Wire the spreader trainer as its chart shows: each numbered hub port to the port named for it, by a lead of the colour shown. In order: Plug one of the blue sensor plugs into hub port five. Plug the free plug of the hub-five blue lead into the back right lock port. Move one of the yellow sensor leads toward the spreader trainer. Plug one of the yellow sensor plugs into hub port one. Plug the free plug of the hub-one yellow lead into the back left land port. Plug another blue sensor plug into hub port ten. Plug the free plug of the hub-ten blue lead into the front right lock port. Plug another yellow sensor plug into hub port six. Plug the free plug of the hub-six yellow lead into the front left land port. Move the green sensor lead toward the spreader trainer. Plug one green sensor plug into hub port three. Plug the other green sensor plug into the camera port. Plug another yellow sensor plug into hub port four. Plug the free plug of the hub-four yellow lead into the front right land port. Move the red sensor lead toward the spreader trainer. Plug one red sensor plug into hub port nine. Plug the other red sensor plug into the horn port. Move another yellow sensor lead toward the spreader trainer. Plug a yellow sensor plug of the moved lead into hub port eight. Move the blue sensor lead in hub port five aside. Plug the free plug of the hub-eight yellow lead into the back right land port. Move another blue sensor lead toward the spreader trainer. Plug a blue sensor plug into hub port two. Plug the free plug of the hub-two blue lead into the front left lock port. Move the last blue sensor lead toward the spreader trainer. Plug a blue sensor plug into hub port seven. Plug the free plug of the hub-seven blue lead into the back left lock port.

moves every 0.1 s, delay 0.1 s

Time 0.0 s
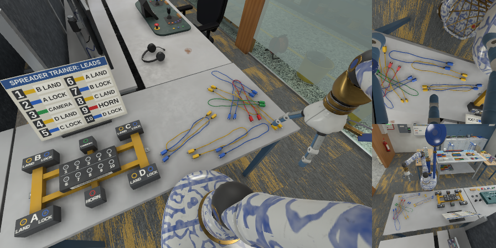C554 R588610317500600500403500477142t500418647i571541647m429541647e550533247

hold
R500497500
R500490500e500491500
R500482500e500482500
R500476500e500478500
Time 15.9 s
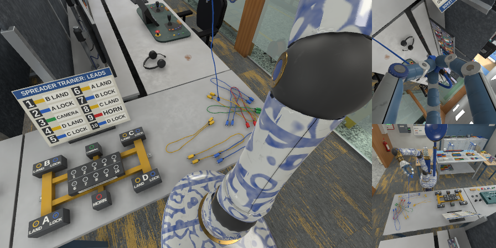C554 R519537385434564538444423532005t500495644i512504646m488505646e538530290

R500500500
hold
hold
hold
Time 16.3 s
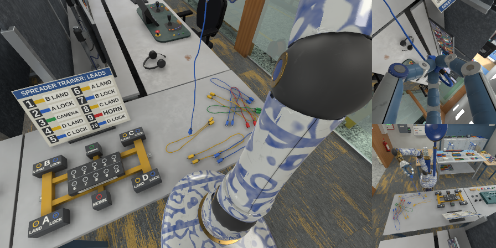C554 R519537385433564538444423532005t500495644i512504646m488505646e538530290

Ri483494491m518493490
hold
hold
hold
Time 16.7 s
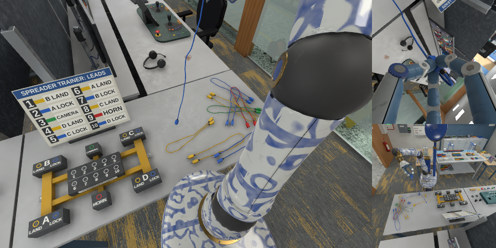C554 R519537385433564538444423532005t500495644i512504646m488505646e538530290

hold
hold
hold
hold
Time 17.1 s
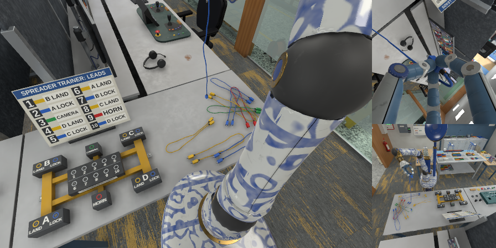C554 R519537385433564538444423532005t500495644i512504646m488505646e538530290

hold
hold
hold
hold
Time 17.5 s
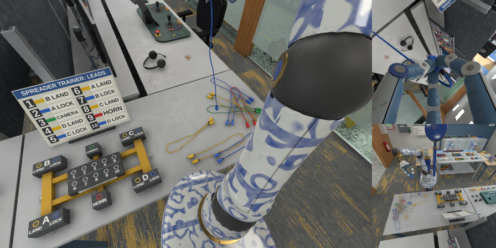C554 R519537385433564538444423532005t500495644i512504646m488505646e538530290

hold
hold
hold
hold
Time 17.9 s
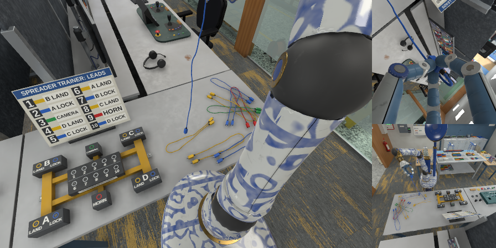C554 R519537385433564538444423532005t500495644i512504646m488505646e538530290

hold
hold
hold
Rt500506497i483495491m517492490
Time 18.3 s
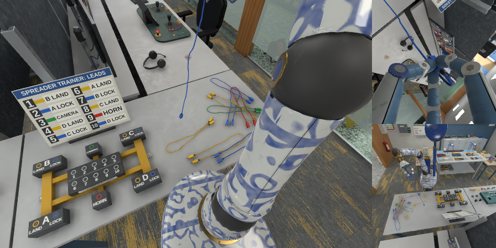C554 R519537385433564538444423532005t500495644i512504646m488505646e538530290

hold
hold
hold
hold
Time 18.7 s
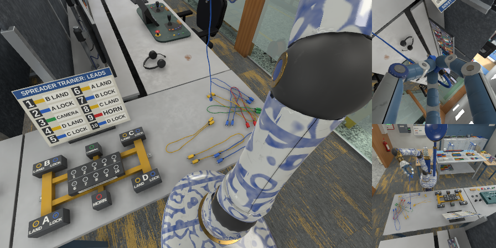C554 R519537385433564538444423532005t500494644i511505646m488504646e538530290

Rm518494489
hold
hold
hold
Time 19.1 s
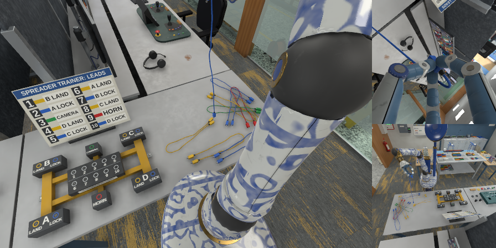C554 R519537385433564538444423532005t500494644i511505646m488504646e538530290

hold
hold
hold
hold
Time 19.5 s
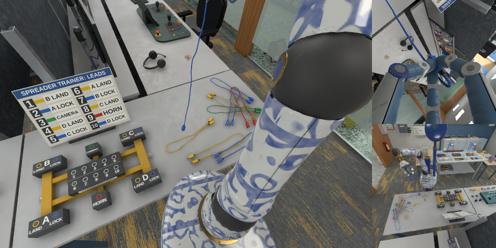C554 R519537385433564538444423532005t500494644i511505646m488504646e538530290

hold
hold
Ri484493491m519495490
hold
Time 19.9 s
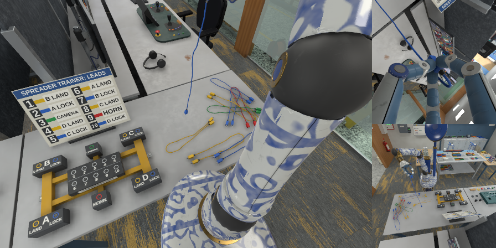C554 R519537385433564538444423532005t500494644i511505646m488504646e538530290

hold
hold
hold
hold
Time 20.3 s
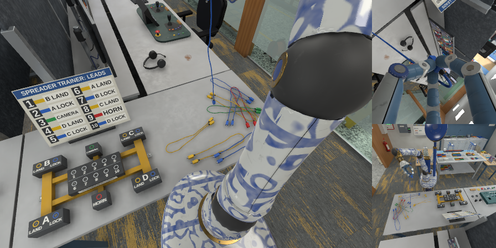C554 R519537385433564538444423532005t500494644i512505646m488505646e538530290

hold
hold
hold
hold
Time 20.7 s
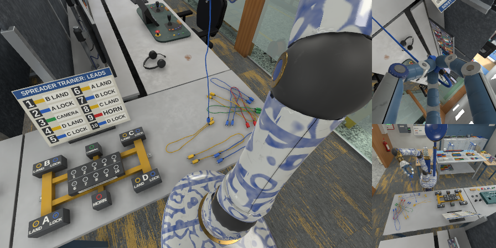C554 R519537385433564538444423532005t500494644i512505646m488505646e538530290

hold
hold
hold
hold
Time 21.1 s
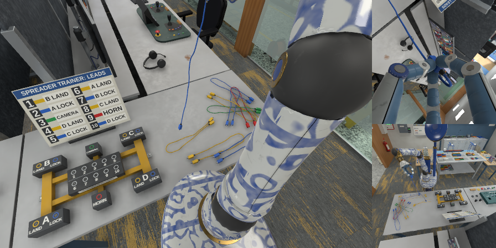C554 R519537385433564538444423532005t500494644i512505646m488505646e538530290

hold
hold
hold
hold
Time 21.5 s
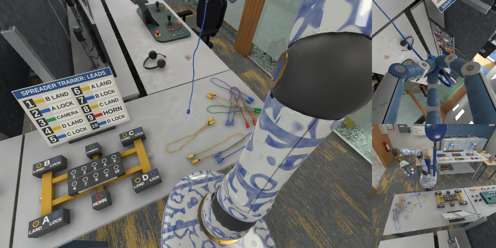C554 R519537385433564538444423532005t500494644i512505646m488505646e538530290

hold
hold
hold
hold
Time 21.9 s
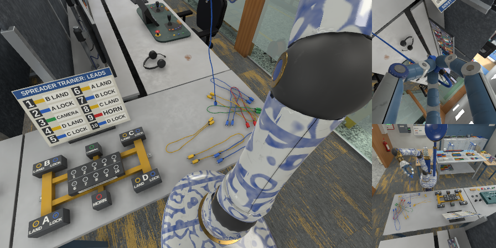C554 R519537385433564538444423532005t500494644i512505646m488505646e538530290

hold
hold
hold
hold
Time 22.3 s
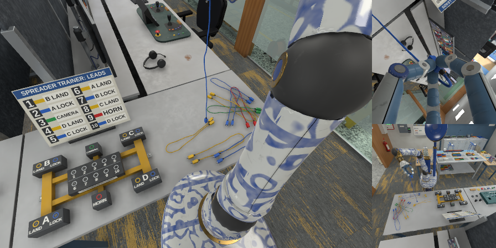C554 R519537385433564538444423532005t500494644i512505646m488505646e538530290

hold
hold
hold
hold
